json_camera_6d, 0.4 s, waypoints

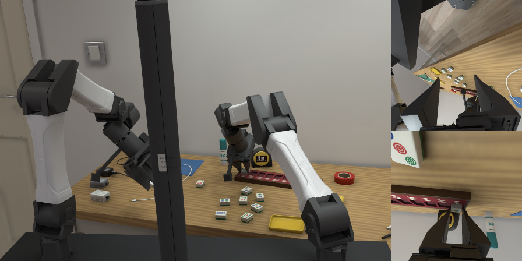R 160 130 1510, 35 51 79, -89 -8 45, 25. L -122 148 1244, 71 69 17, -43 22 88, 75. Camera 634, -6 -95 -31
{"right": {"position": [0.160, 0.130, 1.510], "rotation": [-0.294, 0.858, -0.421, -0.888, -0.082, 0.453], "gripper": 0.025}, "left": {"position": [-0.122, 0.148, 1.244], "rotation": [-0.565, 0.690, -0.452, -0.427, 0.224, 0.876], "gripper": 0.075}}

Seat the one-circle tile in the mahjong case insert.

{"right": {"position": [0.157, 0.123, 1.497], "rotation": [-0.295, 0.861, -0.415, -0.889, -0.088, 0.449], "gripper": 0.025}, "left": {"position": [-0.122, 0.148, 1.244], "rotation": [-0.565, 0.690, -0.452, -0.427, 0.224, 0.876], "gripper": 0.075}}
